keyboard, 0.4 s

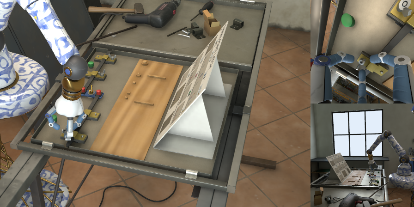R -279 1099 1284, -20 98 -3, 95 19 -26, 40, tips 0 -29 132, 24 14 133, -24 14 133. Base. Camera 2024, 1 61 80, 100 -1 0

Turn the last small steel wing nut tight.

> a13 r6 w10 i2 q6 l11
